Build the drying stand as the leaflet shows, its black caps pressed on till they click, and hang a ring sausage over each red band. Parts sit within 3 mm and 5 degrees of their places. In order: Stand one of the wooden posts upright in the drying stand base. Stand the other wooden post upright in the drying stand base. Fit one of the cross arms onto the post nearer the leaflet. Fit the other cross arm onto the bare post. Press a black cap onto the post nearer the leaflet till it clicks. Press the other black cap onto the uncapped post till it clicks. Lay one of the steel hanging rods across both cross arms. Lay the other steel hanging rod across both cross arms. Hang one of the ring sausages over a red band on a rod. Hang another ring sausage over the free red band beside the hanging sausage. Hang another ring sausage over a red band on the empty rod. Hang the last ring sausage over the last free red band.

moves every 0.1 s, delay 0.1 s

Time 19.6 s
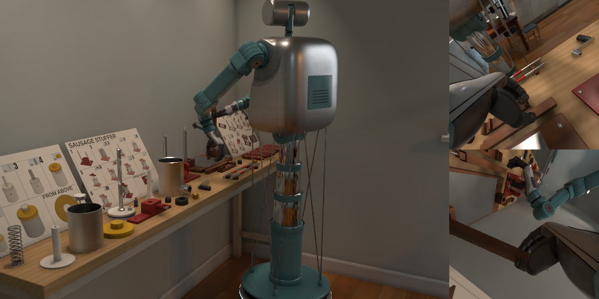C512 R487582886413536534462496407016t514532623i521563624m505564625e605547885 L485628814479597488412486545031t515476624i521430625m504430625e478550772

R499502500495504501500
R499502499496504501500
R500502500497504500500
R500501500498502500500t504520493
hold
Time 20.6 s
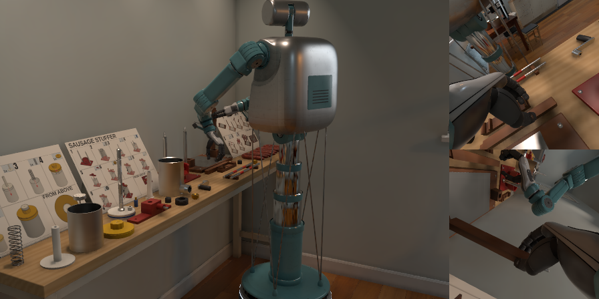C512 R487584886415538537456488411016t515532623i521563625m505564625e606549884 L485628814479597488412486545031t515476624i521430625m504430625e478550772

R500500500502499499500
R500500500503498498500
R500500501504498498500
R500499501504497498500
R501500500504497498500
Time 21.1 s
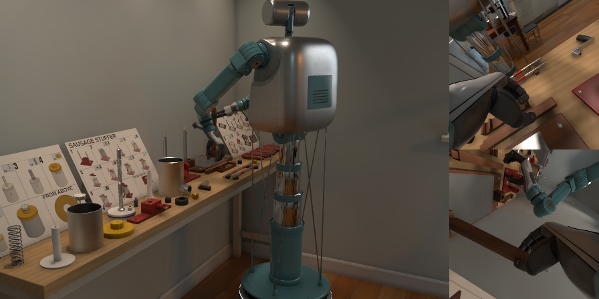C512 R487584886415538536458494409016t515532623i521563625m505564625e605547886 L485628814479597488412486545031t515476624i521430625m504430625e478550772

R500500500504498499500
R500500500502499499500
hold
hold
hold
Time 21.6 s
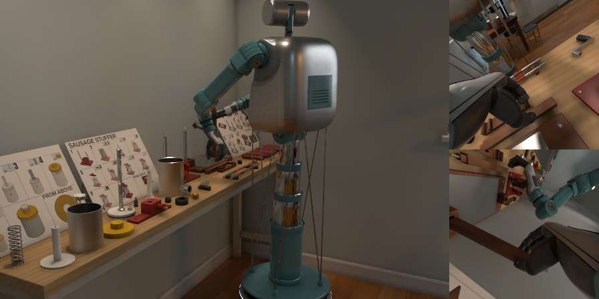C512 R487584886415538536460498408016t515532623i521563625m505564625e605545887 L485628814479597488412486545031t515476624i521430625m504430625e478550772

hold
hold
hold
hold
hold
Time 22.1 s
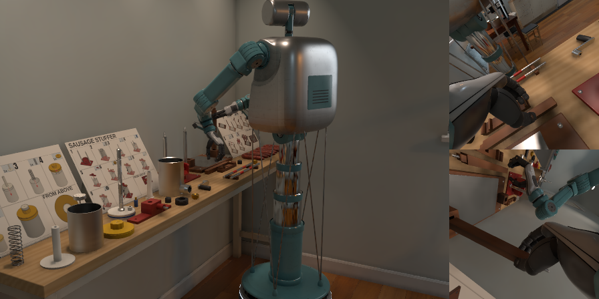C512 R487584886415538536460498408016t515532623i521563625m505564625e605545887 L485628814479597488412486545031t515476624i521430625m504430625e478550772

R500499499
hold
hold
R500500500
hold
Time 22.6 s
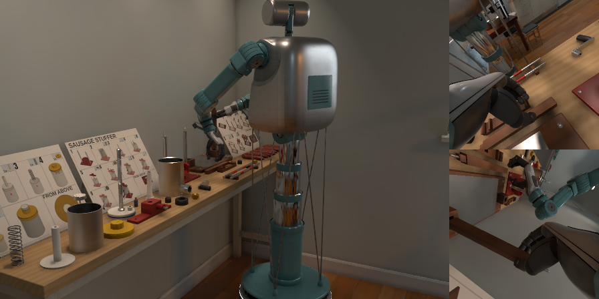C512 R487584886415538536460498408016t515532623i521563625m505564625e605545887 L485628814479597488412486545031t515476624i521430625m504430625e478550772

L500501499
R500501500501499500500 L497506495500500499500
R500502500 L495513491499500498500
R500504499 L494521490499500497500
R500506499 L495526491499501498500
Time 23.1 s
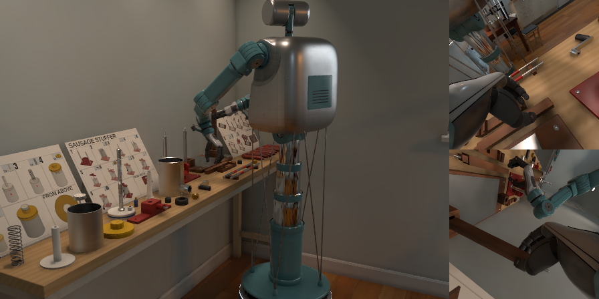C512 R487584886415538536461499408016t515532623i521563625m505564625e605545887 L484632812481597487412489545031t515476624i521430625m504430625e479551771

R500506500 L497524494
R500505501 L500518499500500500500
R500503500 L502510503
L503504505
R500500500 L503501507
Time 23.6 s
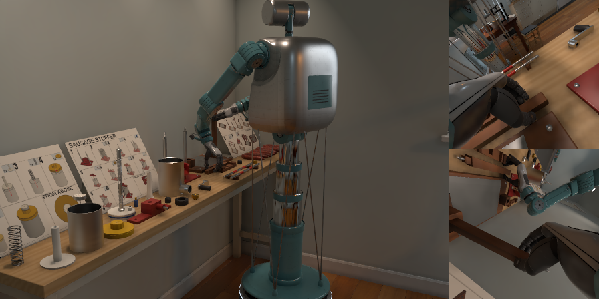C512 R487587886415538536461498408016t515532623i521563625m505564625e604547885 L483642811482597486412490546031t515476624i521430625m504430625e484553776

L504500509
L504500508
L503500506
L502500504
Rt504521493m499493497
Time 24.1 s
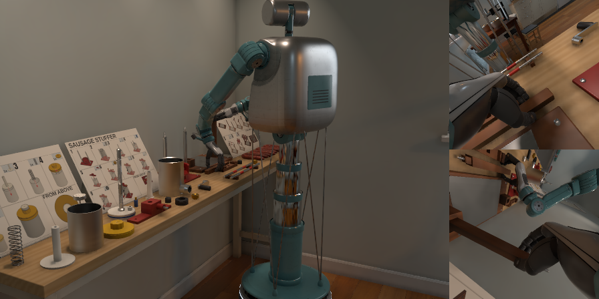C512 R487587886415538536461498408016t515532623i521563625m505564625e604547885 L485642814482597486412490546031t515476624i521430625m504430625e487553780

hold
hold
R500506500
R500512500
R500515499
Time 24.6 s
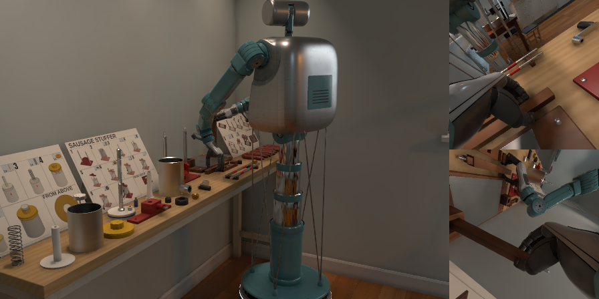C512 R487588886415538536461499408016t515532624i521563625m504563624e604548885 L485642814482597486412490546031t515476624i521430625m504430625e487553781

R500515500
R500514500
R500512499
R501507499
hold
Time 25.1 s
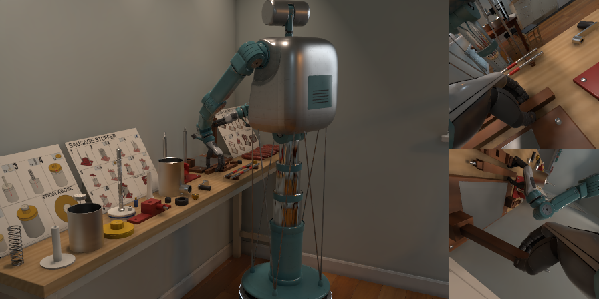C512 R486595886415538536461498408016t515532624i520563625m503563624e602553880 L485642814482597486412490546031t515476624i521430625m504430625e487553781

L500500500
hold
R500502500t503516495i500491497m501495498 Lt500498500i500502500m500503500
Rt501505498i500497499m500498499 Lt500496500i500508500m500505500
Rt500499500i500501500m500501500 Lt500496500i500504500m500505500
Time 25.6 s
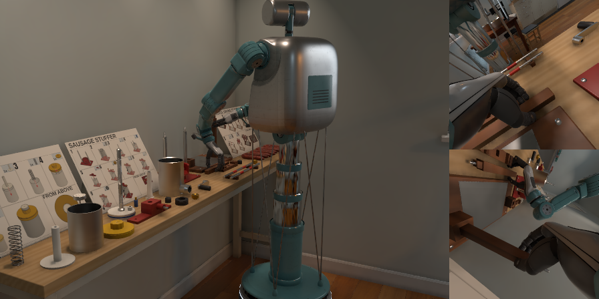C512 R487595886415538536461498408017t515532624i521563625m504564624e603553880 L485642814482597486412490546029t515475624i521431625m504432625e487553781

Rt500499500i500501500 Lt500496500i500505500m500505500
Rt500499500i500502500m500502500 Lt500496500i500504500m500505500
Rt501498500i500502500m500503500 Lt500496500
Rt501493500i500506500m500506500 Lt500493498i500504498m500502498
Rt501488500i500511500m500510500 Lt501483494i499509496m500505497
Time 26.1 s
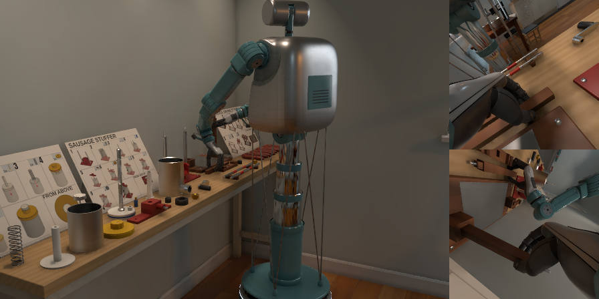C512 R487596886415538536461498408025t515527624i521567625m503568625e602553879 L485642814482597486412490546019t515472625i521438625m504437626e487553781

Ri500508501m500508501 Lt502476491i499514494m500507496
Ri500505501 Lm500508497
Li500515495m500509497
Rt500499501m501501500 Lt502479493
R501499500 L500498500
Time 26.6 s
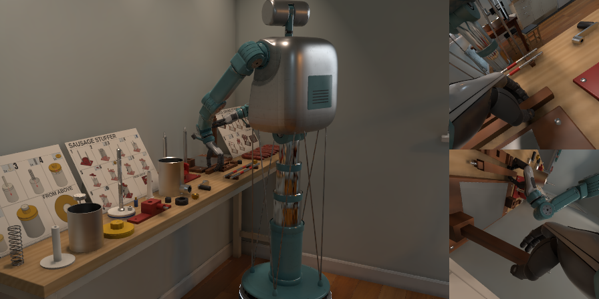C512 R487596886415538536461498408043t515517624i521576626m503576625e602553879 L485642814482597486412490546017t515469623i521438625m504437625e487553781

R509496497 L500489500
R518492493 L500479500e483494487
R526491488497502499500 L500470500502498501500
R529493486493504499500 L500466500505496502500
R523500489489507499500 L499475501509493503500
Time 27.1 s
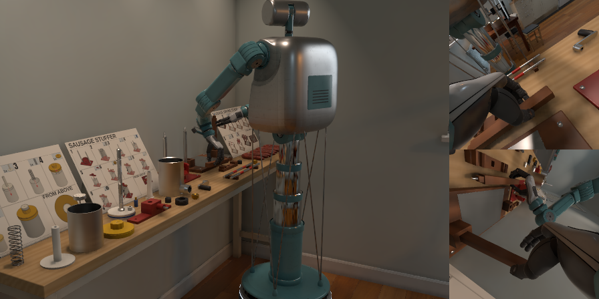C512 R497592882416540537458495409044t515517625i521576626m504576625e614550884 L485630815480597489411487543017t515469624i522438625m504437625e478550771

R514507492486509499500 L499488501513491504500
R507510494484510499500 L500496502514489504500
R506511495484510499500 L500499502515489505500
R505511496484510499500 L500500502515489505500
R505511496484510499500 L500501502515489505500
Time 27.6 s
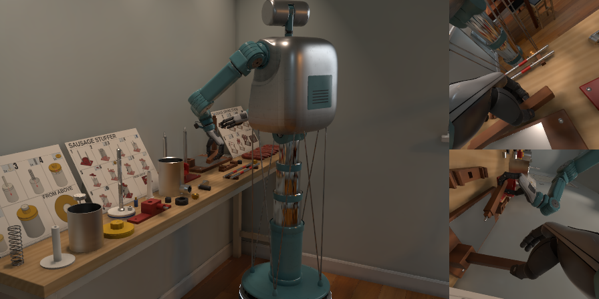C512 R502597879423552538444474421044t515517625i521576626m504576625e619553882 L484627816473596507407472523017t515469624i522438625m504437625e474550758

R504512495484510498500 L500501502515489505500
R504513495484510498500 L499501502514490505500
R504513494485510498500 L498500502514490505500
R504513493485511498500 L498499503515490505500
R504512492485511497500 L497499502515489505500
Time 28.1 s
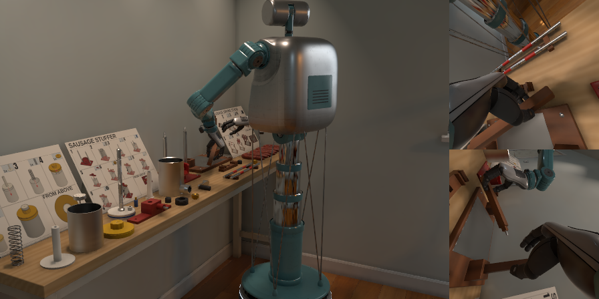C512 R505605876433566534429455446044t515517625i521576626m504576625e621559875 L483627818459587526409460493017t515469624i522438625m504437625e474551741

R504513490484510497500 L495498502515489505500
R504513488485510496500 L494496503515490504500
R504513486485511496500 L492494504516490504500
R503513484485511495500 L490493503516490504500
R503514481485510494500e495502497 L488492503515490504500
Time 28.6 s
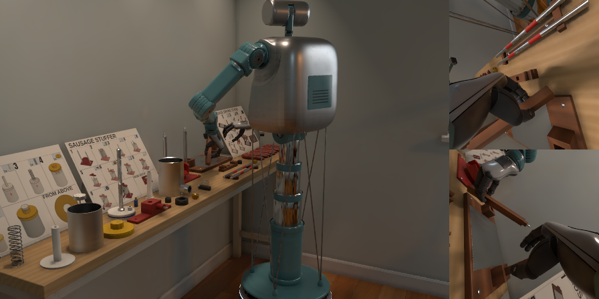C512 R507612870443578526418449472044t515517625i521576626m504576625e621561872 L479624820448576539415459466017t515469624i522438625m504437625e476551731

R503513479486510494500e493502498 L485490503515490504500
R502513476486510493500e493504495 L484488504516490504500
R501512475486510492500e491505493 L484487504516490505500
R501510475486510492500e490504493 L484487504515489505500
R499507476486510492500 L485488503515489504500
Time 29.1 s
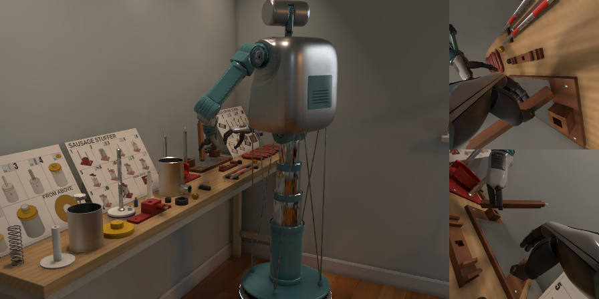C512 R508619857458590513410457501044t515517625i521576626m504576625e618563869 L471618823434559547427466441017t515469624i522438625m504437625e483553722

R498505477486510492500 L485488503515489504500
R497503477486509492500 L486488503515489505500
R496501477486509491500 L486489502515489505500
R495497479486509491500 L487489501515489505500
R493495479486509491500 L487489502515489506500
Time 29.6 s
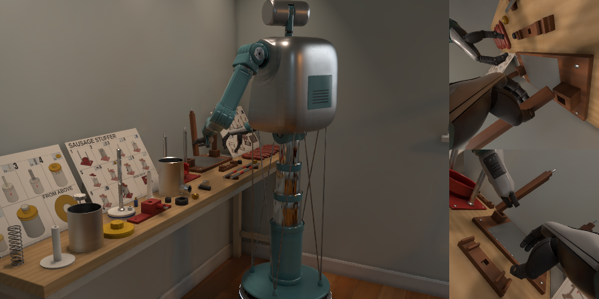C512 R507621843474596493407477529044t515517625i521576626m504576625e610565864 L462610824420539546445482419017t515469624i522438625m504437625e503563717

R492496480487509491500 L488490502514489506500
R493499481487509491500 L488493502514489505500
R494510484489508492500 L489501501513490504500
R496521488492506494500 L492510501510492504500
R498525493496503497500 L496517501506495502500
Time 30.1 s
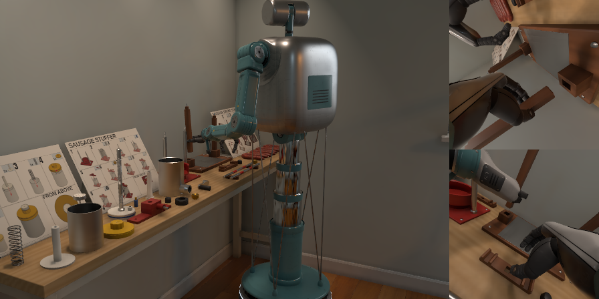C512 R505623834486596476410498544044t515517625i521576626m504576625e603566859 L456608825411523538460498408017t515469624i522438625m504437625e520570724

R499522498e496502494 L499518501502498501500
R500513500e498500499 L500512501
hold
L500500500
hold
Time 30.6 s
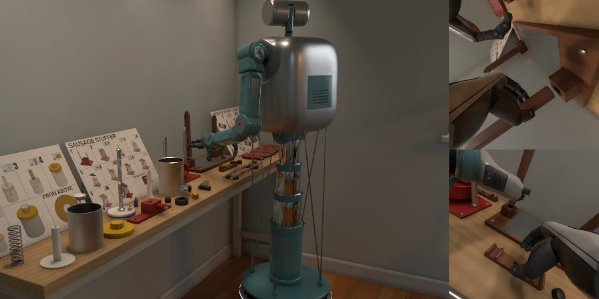C512 R504630832487596474411500546044t515517625i521576626m504576625e601567856 L455614825409521536463500407017t515469624i522438625m504438625e526573730

hold
hold
Lt503478492m501509496
hold
hold
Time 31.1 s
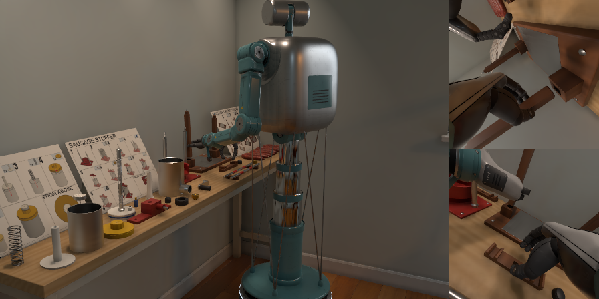C512 R504630832487596474411500546044t515517625i521576626m504576625e601567856 L455614825409521536463500407017t516469624i522438625m504438625e526573730

L500501499501501501500
L499503498501502503500
L499503498501503503500
L499502499501503503500
hold
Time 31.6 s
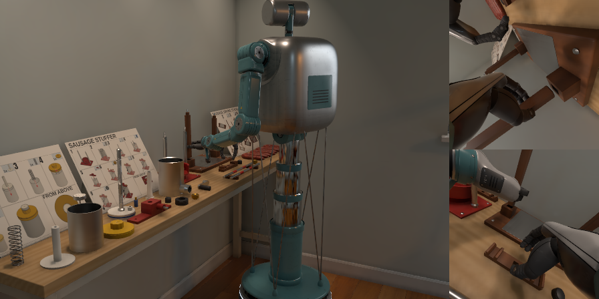C512 R504630832487596474411500546044t515517625i521576626m504576625e601567856 L455614824410517539460500408017t516469624i522438625m505438625e525573730

L500500500
hold
hold
hold
hold
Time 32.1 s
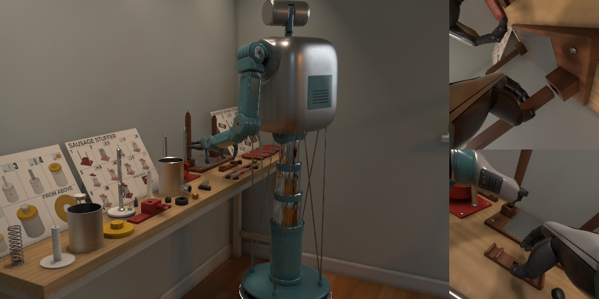C512 R504630832487596474411500546044t515517625i521576626m504576625e601567856 L455615824410516540459500409017t516469624i522438625m505438625e524573730

Lt501478492
hold
hold
R500507501500501500500 L500501500499500500500
R500514501 L500502500498500500500
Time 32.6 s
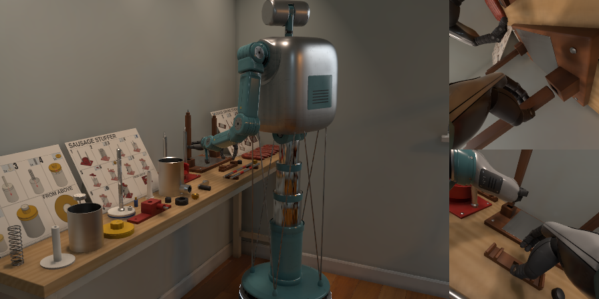C512 R504630832486596474411500546044t515517625i521576626m504576625e601567856 L455615824410516540459500409017t516469624i522438625m505438625e524573730

R500521500500501500500 L500503500
R500524500 L500505500
R500521500 L500506500
R501515500 L500505500
R500507500 L500503500
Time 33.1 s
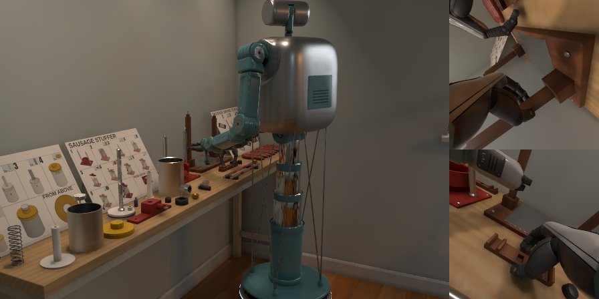C512 R504642833486596475412500547044t515517625i521576626m504576625e598569851 L455617824410517540459498409017t516469624i522438625m505438625e524573731

hold
hold
hold
hold
hold
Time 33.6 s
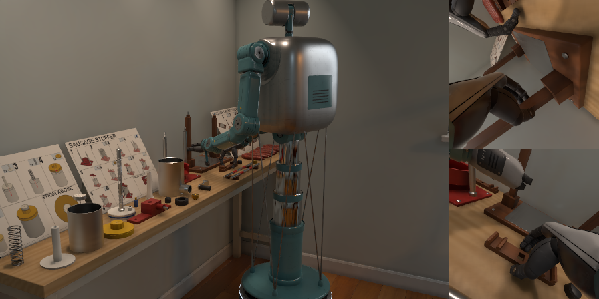C512 R504642833486596475412500547044t515517625i521576626m504576625e598569851 L455618824410517540459498409017t516469624i522438625m505438625e524573731

R500501501
Rm499501501
hold
hold
L500506500
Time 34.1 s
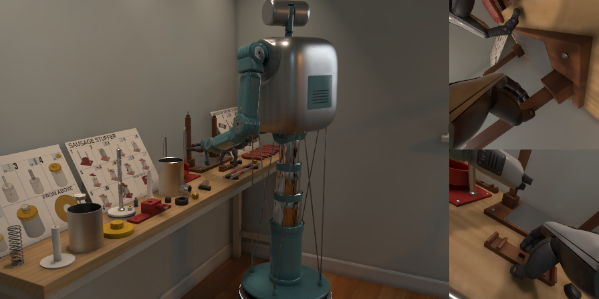C512 R504642833486596475412499547043t515517625i521576626m504575625e598569851 L455618824410517540459498409017t516469624i522438625m505438625e524573731

Rm499502500 L500512500
Rm499503500 L500515501
R501502500 L500515501
L500513500
Rm500502501 L500511500
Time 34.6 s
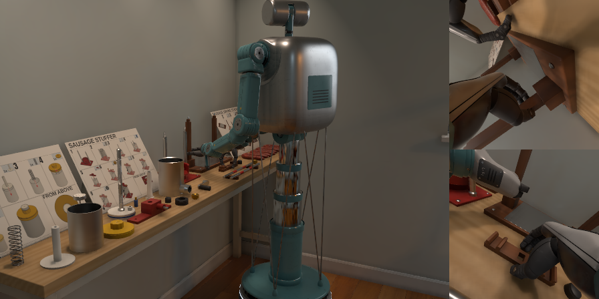C512 R504642833486596475412499547044t515517625i521576626m503576625e598569851 L455625824410517540459498409017t516469624i522438625m505438625e524574735

L500507500t500478492
hold
Rm501502501
hold
Rt500504500i501496500m500499501 Lt500484495i499511496m500507497
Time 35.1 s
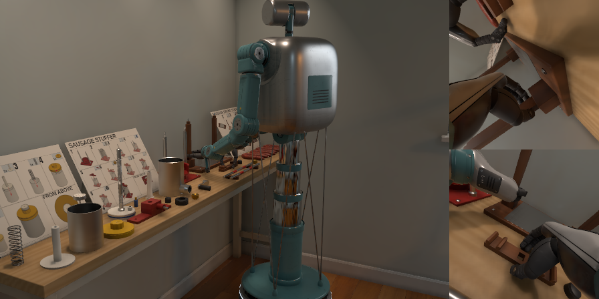C512 R504642833486596475412499547044t515517625i521576626m504576625e598569851 L455626824410517540459498409017t516469624i522438625m505438625e523574737

Rt500510500i501491500m500492501 Lt500494499i499504499m500502499
Rt500512500m500488501 Lt500501500i500499500m500499500
Rt500505500i500494500m500489500 Lt500501500m500499500
Rt500498500i500495500 Lt500501500i501498500m500498500
Rt501506498i499495499m500499499 Lt500502500i500498500m500498500
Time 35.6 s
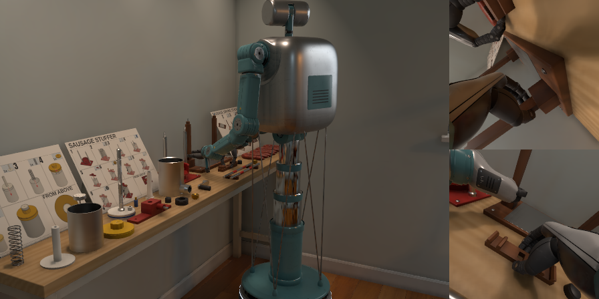C512 R504642833486596475412499547028t515525625i522568626m504567626e598569851 L455626824410517540459498409021t516472624i522436625m505436625e523574737

Rt501517495i499491497m500497498 Lt500505500i500494500m500494500
Rt502527492i499486495m500495498 Lt500511500i500489500m500489500
Rt502527492i499484495m500493498 Lt500509500i500490500m500490500
Rt503525492
Li499497500
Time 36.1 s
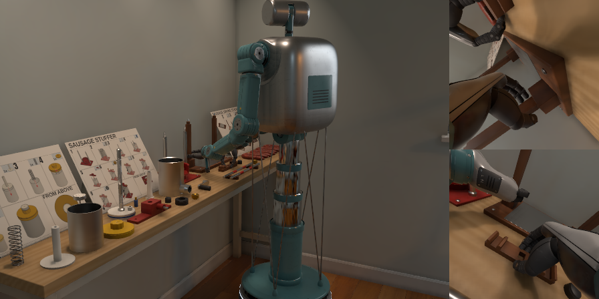C512 R504642833486596475412499547024t515528624i521567626m504567625e598569851 L455626824410517540459498409042t515482624i522425625m504424625e523574737

Ri500483494m500492497
R500501500 L502500500
R500497500 L510498496
R501491500 L519495491499500500500
R500483500t503521493i499486495m500494498 L524487486496500499500
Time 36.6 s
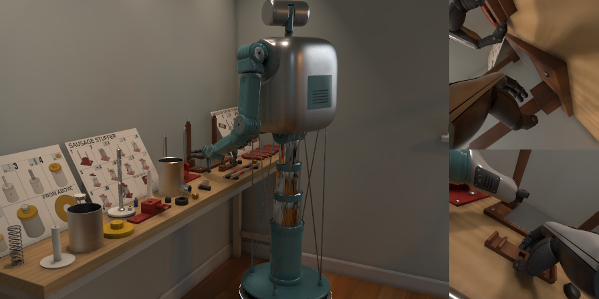C512 R504641833486596475412500547024t515527624i522566625m504567625e598569851 L458626823410517540459498409044t515482624i521424625m504424625e525574736

R500478500t502517495i499489497m500495499 L524479484492500498500
R500473501500501501500t502518495i499488497e505497511 L513471485487499497500
R501471504500503501500t502521494i499486496m500494498 L501466488483498496500
R502472510500505501500t503523493i499484495m500493498 L495463491482498495500
R504475516500508501500t503524492m500492497 L494463492482498495500
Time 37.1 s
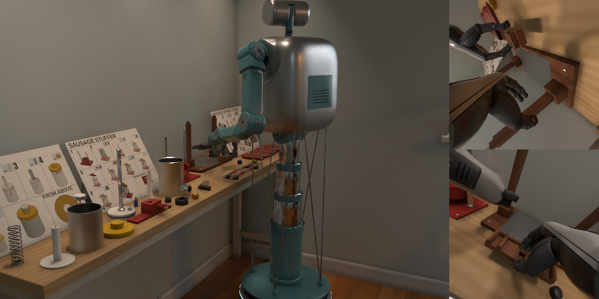C512 R505627835484596476414498551024t515527624i521567626m504567625e603568856 L464611815411532532460478411044t515482624i521424625m504424625e525568716

R505476519500510502500t503523492 L493464492482498495500
R506477520500511502500 L492464492482498496500e464493499
R506479521501511502500 L492465492481498495500e465496508
R506480522501511502500 L491465492481498495500
R506480521501511502500 L489465492482497494500
